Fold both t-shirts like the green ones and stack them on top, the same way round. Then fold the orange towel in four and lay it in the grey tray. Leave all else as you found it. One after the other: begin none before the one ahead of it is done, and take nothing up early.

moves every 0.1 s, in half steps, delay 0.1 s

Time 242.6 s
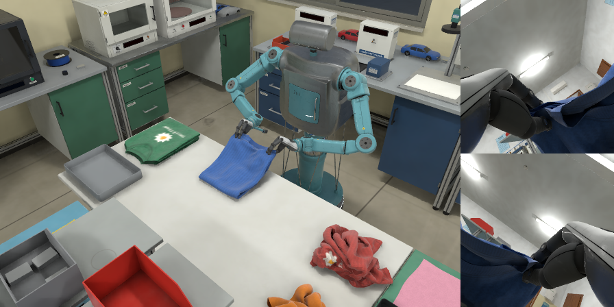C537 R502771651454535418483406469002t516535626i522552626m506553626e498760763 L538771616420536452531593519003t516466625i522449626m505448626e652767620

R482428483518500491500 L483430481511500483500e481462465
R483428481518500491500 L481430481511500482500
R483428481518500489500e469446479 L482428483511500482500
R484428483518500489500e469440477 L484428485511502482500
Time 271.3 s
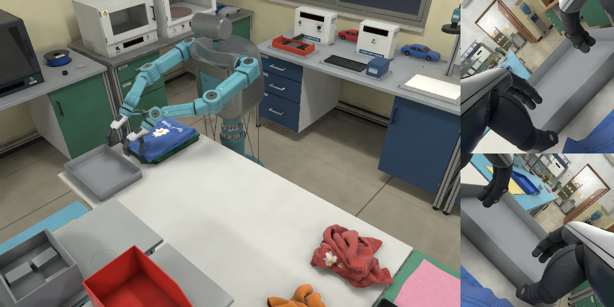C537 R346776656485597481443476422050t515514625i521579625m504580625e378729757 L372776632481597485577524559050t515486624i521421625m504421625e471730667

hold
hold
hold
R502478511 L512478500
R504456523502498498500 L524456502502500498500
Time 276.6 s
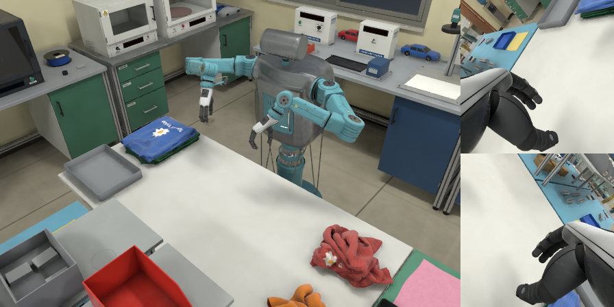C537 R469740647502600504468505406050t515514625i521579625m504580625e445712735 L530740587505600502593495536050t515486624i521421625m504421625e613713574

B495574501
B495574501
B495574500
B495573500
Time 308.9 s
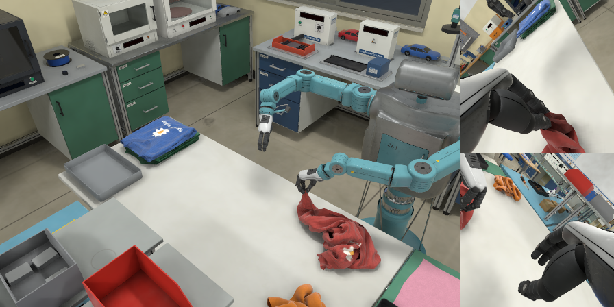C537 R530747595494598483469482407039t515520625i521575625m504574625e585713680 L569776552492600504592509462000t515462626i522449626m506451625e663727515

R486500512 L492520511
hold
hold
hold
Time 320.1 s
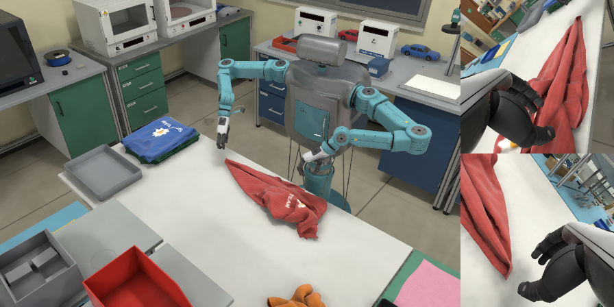C537 R484776640499600498468498405042t515518625i521575625m504575625e489721737 L577769572496600499600504503035t515478624i521428626m505428625e674719557

R511528482502516500500 L494540509499536496500
R510530485502514500500 L495542507499536496500
R506532489502512500500 L493542507501536496500
R504532490502510498500 L495542507501532496500
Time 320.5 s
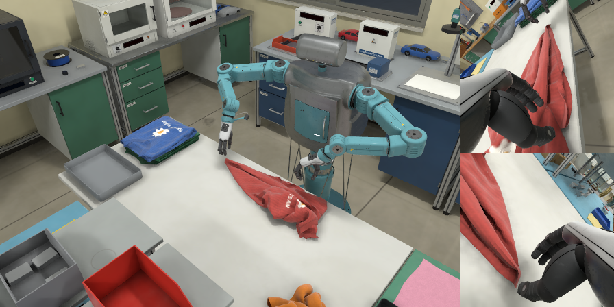C537 R487782636500600499458499409042t515518625i521575625m504575625e488724731 L576777574499600500597501477036t515478624i521427625m504427625e670721556

R503532492500510500500 L495544505500524498500
R503534494500508500500 L495544503500518500500
R503532496500508500500 L497546504500514500500
R501530496500508500500 L495544503500510500500e484512497
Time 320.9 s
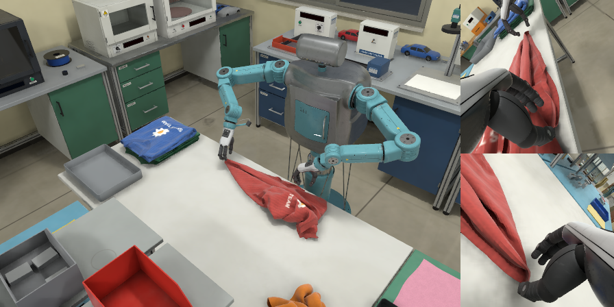C537 R487789635500600500452500413042t515518625i521575625m504575625e487728727 L575787575500600500591500459036t515478624i521427625m504427625e665725555

R500528498500506500500 L496540501500508500500
R500524498500504500500e499506492 L496532499498508500500
R500512498 L500520502
hold
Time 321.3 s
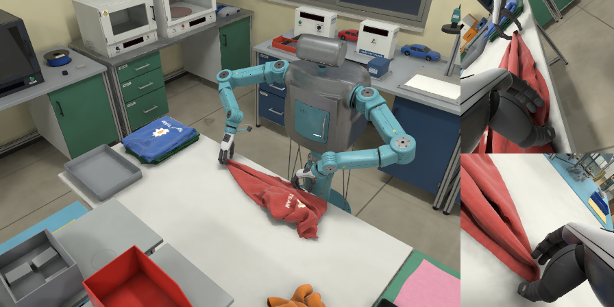C537 R488796634501600500447501415042t515518625i521575625m504575625e488731726 L574795576501600500588499453036t515478624i521427625m504427625e662728555

hold
L500500500
hold
R500502500
R500504500 L500502500
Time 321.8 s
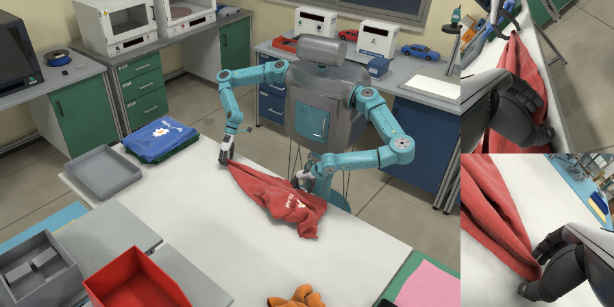C537 R488796634501600500447500415042t515518625i521575625m504575625e487731725 L574796576501600500588499452036t515478624i521427625m504427625e662729555

R500506500 L500504500
R500508500 L500504500
R500508500 L500504500
R500508502 L500506500
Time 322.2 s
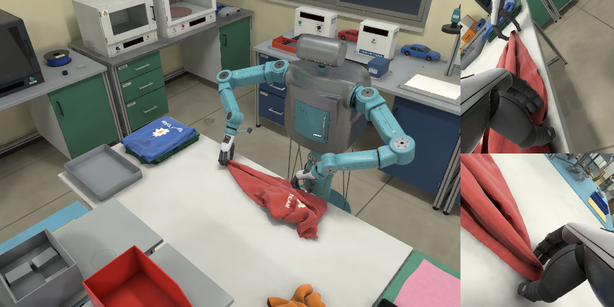C537 R488797634500600500447500415042t515518625i521575625m504575625e488731725 L574796576500600500588499452036t515478624i521427625m504427625e662729555

Lm499500500
R500510502 L500504498500500500500i501500500
Ri501501501
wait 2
L500506500
R500508502
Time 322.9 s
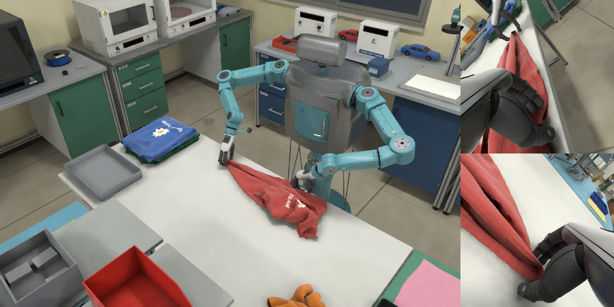C537 R487797634500600499447500415042t515518625i521575625m504575625e488731725 L574797576500600500588500452036t515478624i522428625m504428625e662729555

Li500500501
Ri500502500 Lm500500501
Rt500500499
Li500499500
Lm501499500
hold
Li499499500
Rt500500501i500503501
Li499498500
R500508500 L500504498
R500510500
L500506498m499499500
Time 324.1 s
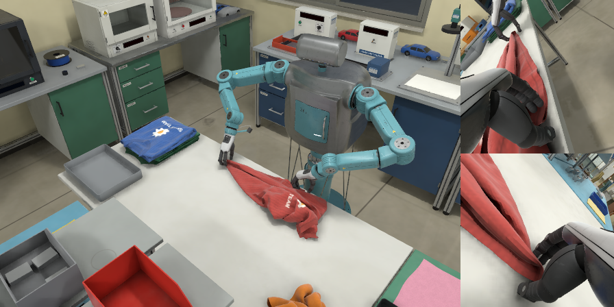C537 R487797634500600499447499415043t515517625i521575626m504575625e488731725 L574797576500600500588500452036t515478624i520428625m505428625e662729555

Li501499501
R500508502
Lm500499501
Ri500503500
hold
Ri500504500
Ri500503500
R500508500t500500499
Rt500506500i500496500m500495500 Lt500496500i500506500m500505500
Rt500505500
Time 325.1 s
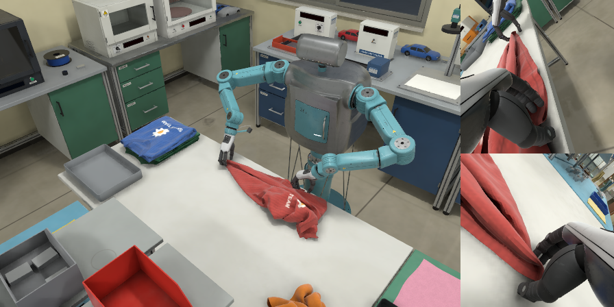C537 R487797634500600499447500415043t515518624i521577625m504575625e488731725 L574796576500600500588500452036t515478624i521428626m504428626e662729555

Ri500495500 Li500507500m500506500
Rt500504500i500495500m500495500 Lt500496501i500507500m500506500
Rt500505500i500495500m500495500 Lt500497501i500507500m500505500
Ri500495500m500495500 Lt500496500i500507500m500505500
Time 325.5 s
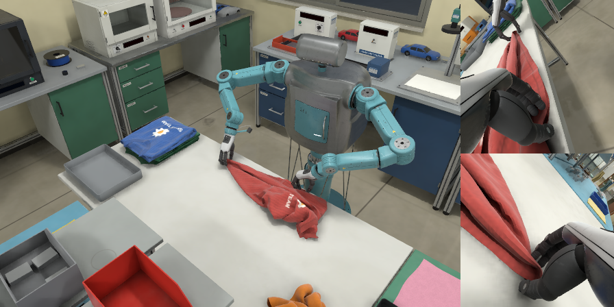C537 R487797634500600499447500415034t515522625i521572625m504569625e488731725 L574796576499600500588500452024t515474625i521435626m504435626e662729555

Rt500505500i500495500m500495500 Lt500494500i500507500m500505500
Rt500506500i500495500m500495500 Lt500494500i500507500m500505500
Ri500495500m500495500 L502506498t500494500i500508500m500505500
Rt500507499i500495500m500495500 Lt500494500i500508499m500505500
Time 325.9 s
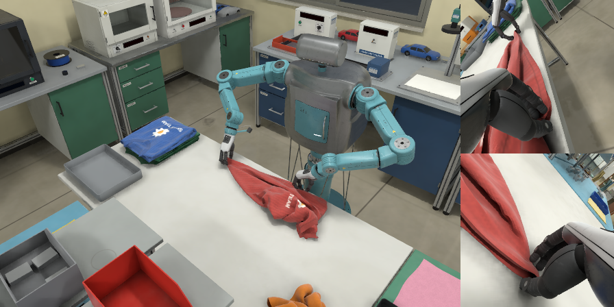C537 R488797634501600500447500415025t515525625i521567625m504563625e488731725 L574796576500600500588500452011t515468625i521443626m504441625e662729555

Rt500507499i500495500m500495500 Lt500494500i500508499m500505500
Rt500507499i500495500m500495500 Lt500494500i500507498m500506500
Rt500505500i500495500m500495500 Lt500493500m500505500
Rt500504500i500495500m500495500 Lt500491499m500506500
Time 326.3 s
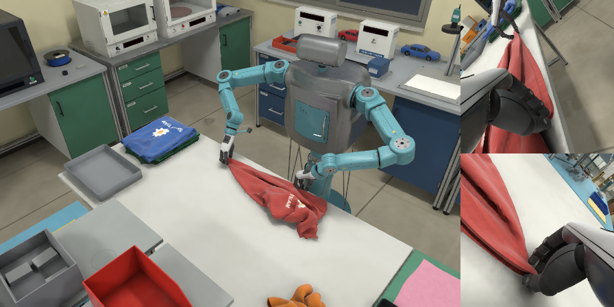C537 R487797634500600499447500415012t515532624i521561625m504557625e488731725 L574796576500600500588500452001t515464626i521449626m504447626e662729555

Rt500504500i500495500m500495500 Lt500495499m500506500
R501510504t500505500i500495500m500495500 Lt501489497i499505499m500502499
Rt500505500i500494500m500495500 Lt502477491i498512495m501506496
Rt500505500i500494500m500495500 Lt504466485i498519491m501509494
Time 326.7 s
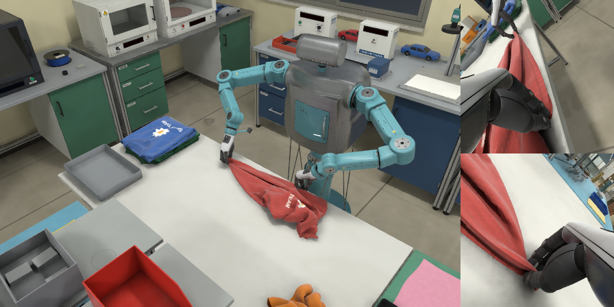C537 R487797634500600499447499415004t515535625i521557626m504551626e488731725 L574796576500600499588500452000t515463626i521451625m504449626e662729555

Rt500507500i500496500 Lt504465483i498518491m501511494
Rt500505499i500498499m501498499 L500506500
R500510502t501516495i499489496m501493497
R500510502t502527488i498481492m501489494 Li498517491
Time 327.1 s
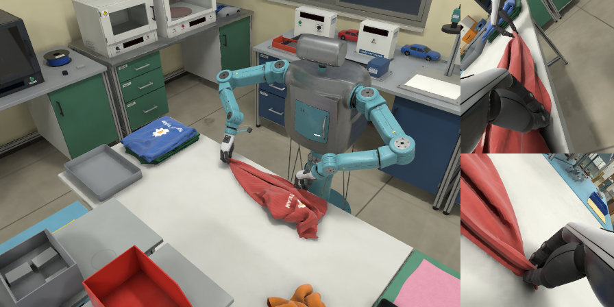C537 R488797634500600499447500415001t515536626i521554626m504550626e488731725 L574797576500600499588500452000t514460625i521455624m505449625e662729555

Rt504535483i498476489m501486493
L500506500
Rm503491494
Rm501490494
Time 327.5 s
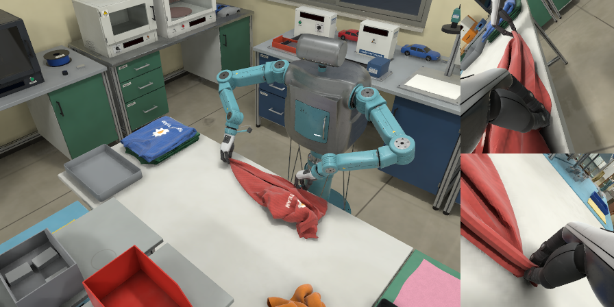C537 R488797634500600500447500415000t516539625i521552626m504546625e488731725 L574797576500600499588500452000t514460625i521454624m505449625e662729555

hold
hold
hold
hold
hold
R500510502 L500504500
hold
L500506500
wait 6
R499492504498498502500 L500486500504498503500
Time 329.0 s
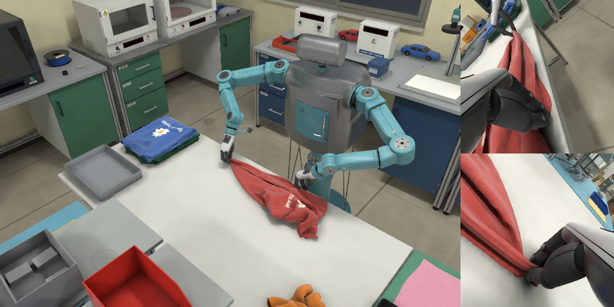C537 R488797634500600500447500415000t516539625i521552626m504546625e488731725 L574797576500600499588500452000t514460625i521454624m505449625e662729555

R499472504495494505500 L502466498505496507500
R502454500491492507500 L501448496506492511500
R504444499489490506500 L502440498508490513500
R502436500487488508500 L501432496508490515500
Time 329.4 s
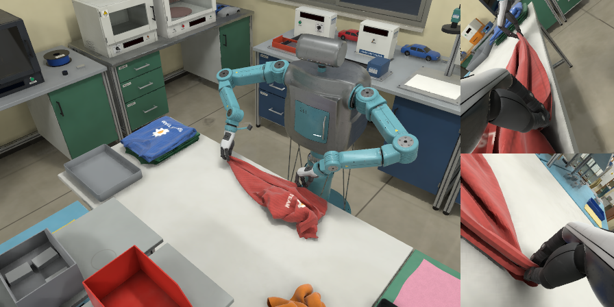C537 R488791634498600496450495413000t516539625i521552626m504546625e488730728 L574790576495600502589505455000t514460625i521454624m505449625e666727556

R502432500485488508500 L501428494507490517500
R502428500481488507500 L499426492507486519500
R502426498479486507500 L496424487507484521500
R500422498479484507500 L493422483507484521500
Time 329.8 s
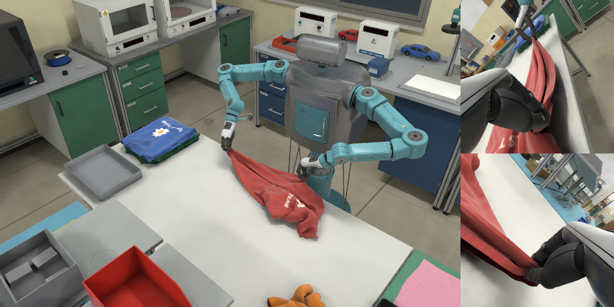C537 R488777633493598484459482411000t516539625i521552626m504546625e489725735 L574775575482598506591519463000t514460625i521455624m505449625e674723558

R500422498477484506500 L487424478507484521500
R499424496477486506500 L484426473506482523500e519482509
R499424496477486506500 L480426471506482523500e513482506
R499428496479486507500 L479430466505484521500e508488503
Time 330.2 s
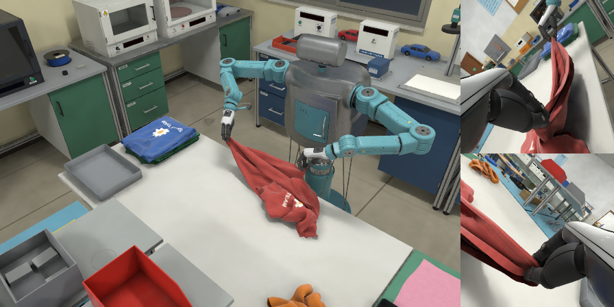C537 R488760632491594467470465411000t516539625i521552626m504546625e491720742 L571758570466594508590535476000t514460625i521455624m505449625e680719560

R497432493481486507500 L475436466505486521500e500494500
R497436493481488505500 L475442466505486519500e496492497
R497442495483490505500 L477446466503486517500
R497452495485490504500 L479454468504488515500
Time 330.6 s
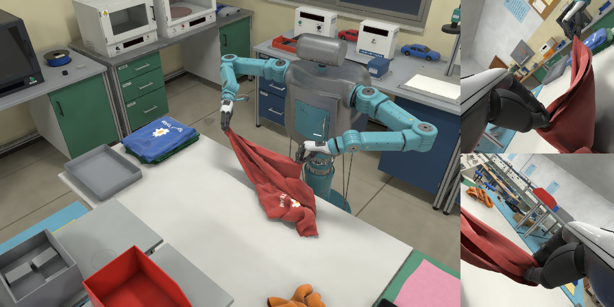C537 R488745630490587452481451415000t516539625i521552626m504546625e493717747 L565744563451587507586549488000t514460625i521455624m505449625e680717560

R497458495487492504500 L482464475502492512500
R498478498491496503500 L488480484501494508500
L497492495
R500500500
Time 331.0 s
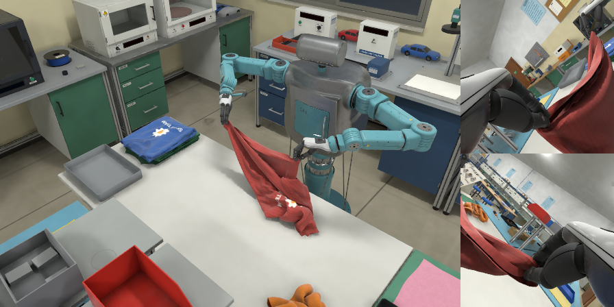C537 R487736629490582444487443419000t516539625i521552626m504546625e494716748 L561736557443582505582557494000t514460625i521455624m505449625e679716559

hold
hold
hold
hold
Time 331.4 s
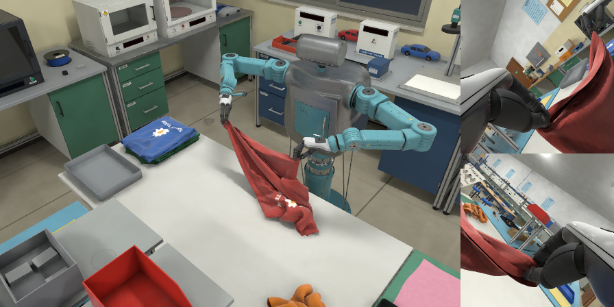C537 R487736629491582444487443419000t516539625i521552626m504546625e494716748 L561736557443582504582557494000t514460625i521455624m505449625e679716559

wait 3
R498484498496500501500 L499484496499498504500
R497466495494500501500 L499466494501496508500
R497452495492502501500 L499452494500496510500
R497448495489502502500 L499448494500494510500
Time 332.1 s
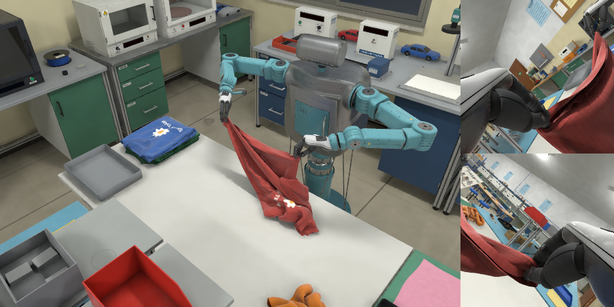C537 R487731628490580441487441421000t516539625i521552626m504546625e494715748 L561731557440580503580560496000t514460625i521455624m505449625e679716560

R495444493487502504500e498486498 L497444491498494512500
R493438493486502502500 L498440489498494514500
R495434493486502502500 L498436489500492514500
R493432491485502504500 L498432489500492514500
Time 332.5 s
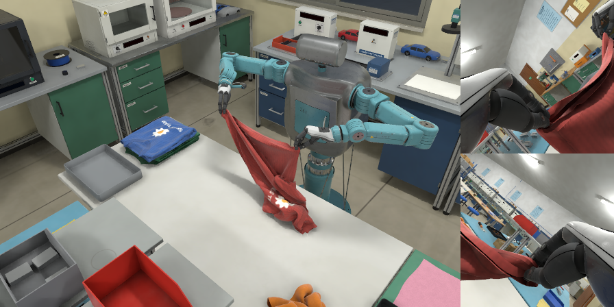C537 R486718627488574434487433427000t516539625i521552626m504546625e493713747 L560719554433574500574567499000t514460625i521455624m505449625e680714560

R491428491483504503500 L496426489499492516500
R491424491483504503500 L496424487499492516500
R493422491483504503500 L496422487499492518500
R491420491483504503500 L494420487499490518500e490480496
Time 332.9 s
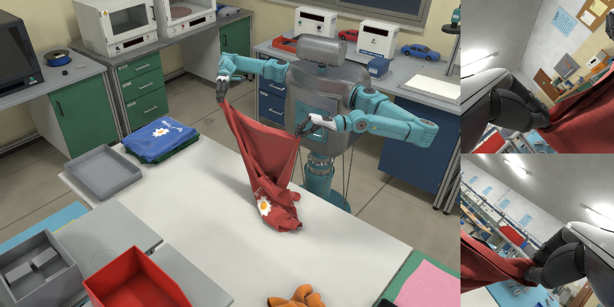C537 R484702624484566427487425435000t516539625i521552626m504546625e492712745 L559702552425566496566575503000t514460625i521455624m505449625e679712559

R492418489481504503500 L492418487499490518500
R489416490481504503500 L492416487499490518500
R489416490483502505500 L492418487499490518500
R488414488483502505500 L492416487497492518500
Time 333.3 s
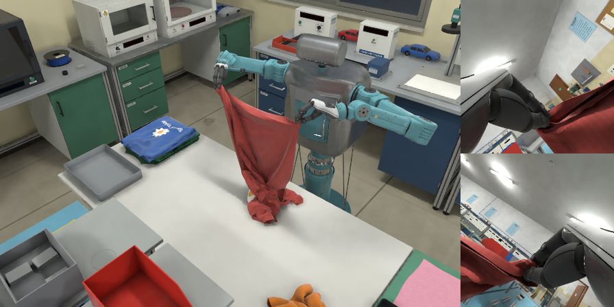C537 R482684622481556419487417446000t516539625i521552626m504546625e490709740 L557684549418556490555583507000t514460625i521455624m505449625e676708558

R488414488483504503500 L492414485497492516500
R488414488485504504500e491474466 L492414485497492516500
R488414488485504506500 L490416486495494515500
R488416488485504506500 L490416486495494515500
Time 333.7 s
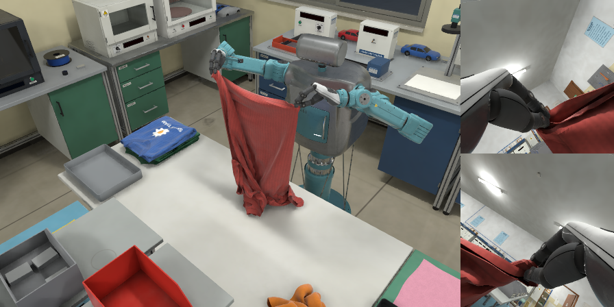C537 R479665619478546414489411456000t516539625i521552626m504546625e488705733 L555666546412546484545589508000t514460625i521455624m505449625e670705556

R486418488485504504500 L490418486495492515500e466472495
R487418490485504504500 L490420486498492514500
R489422490485504504500 L490422486498494514500
R488424488485504504500 L490424486496494514500
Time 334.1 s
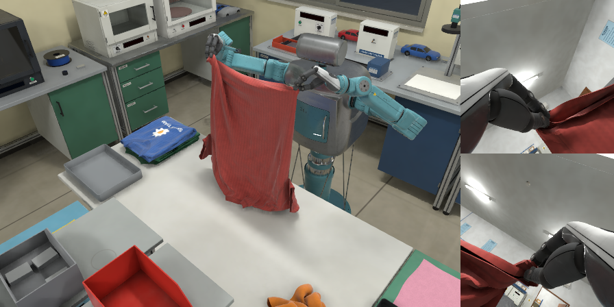C537 R476648616474536410490407465000t516539625i521552626m504546625e487699725 L553648543409536479535593508000t514460625i521455624m505449625e662699555

R486426488487504504500 L490428486496494514500
R487430490487502504500 L490430486498494514500
R489434492487502504500 L490434488498494512500
R487438490489504504500e508470473 L490438488496494512500
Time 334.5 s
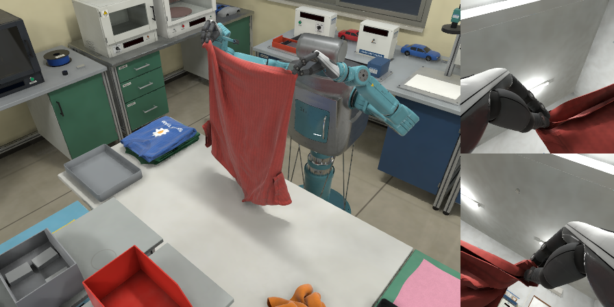C537 R474632613472527408492404474000t516539625i521552626m504546625e487694716 L550632539407527475526596507000t514460625i521455624m505449625e654694555

R489442490489504502500 L492442489496494512500e472472508
R491446492489502502500 L493446491498494510500
R491452494491502503500 L493450493499496508500
R491460494491502503500 L493462493499496508500
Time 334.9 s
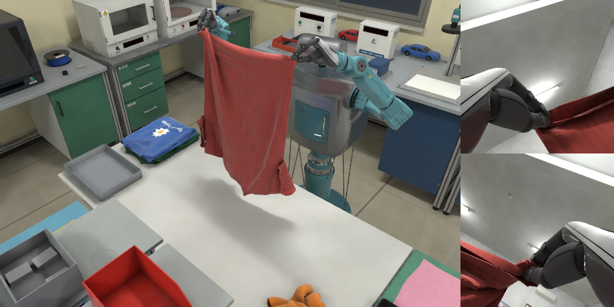C537 R471619611469520407493402481000t516539625i521552626m504546625e489688710 L548620537407520471519598506000t514460625i521455624m505449625e647688557

R495478495 L495478495
hold
R500498502
hold
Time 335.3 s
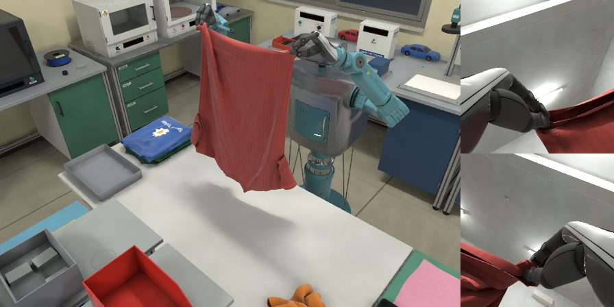C537 R471615611469517407494402484000t516539625i521552626m504546625e490685707 L547616536406517469516598506000t514460625i521455624m505449625e644685558

hold
hold
hold
hold
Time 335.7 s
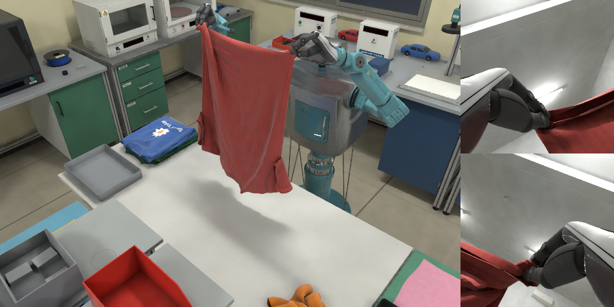C537 R470615611469517407494401484000t516539625i521552626m504546625e490685707 L547616536406517469516598506000t514460625i521455624m505449625e644686557

hold
hold
hold
hold
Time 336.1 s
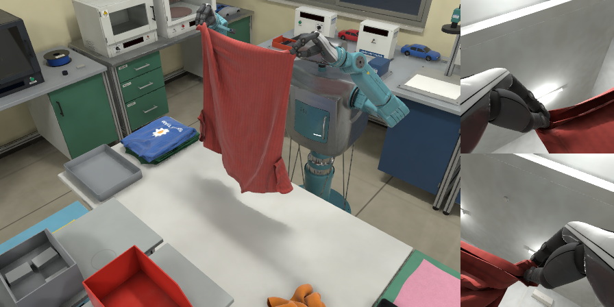C537 R470615611469517407494401484000t516539625i521552626m504546625e490685707 L547616536406517469516598506000t514460625i521455624m505449625e644686557

hold
hold
hold
hold
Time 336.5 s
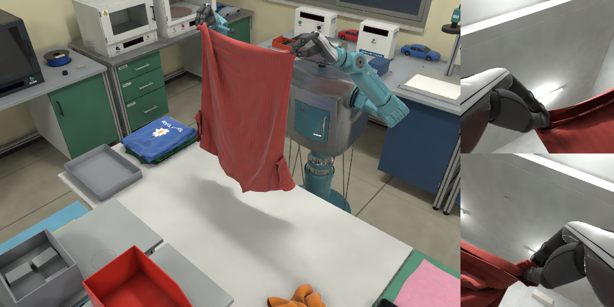C537 R470615611469517407494401484000t516539625i521552626m504546625e490685707 L547616536406517469516598506000t514460625i521455624m505449625e644686557

hold
hold
hold
hold
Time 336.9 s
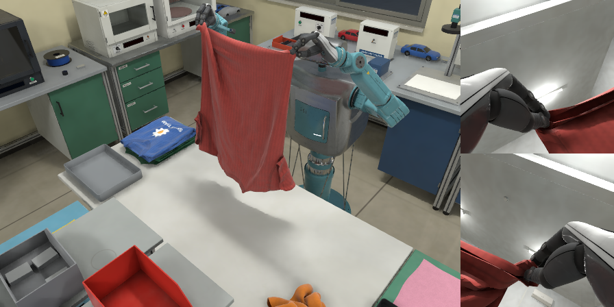C537 R470615611469517407494401484000t516539625i521552626m504546625e490685707 L547616536406517469516598506000t514460625i521455624m505449625e644686557

hold
hold
hold
hold
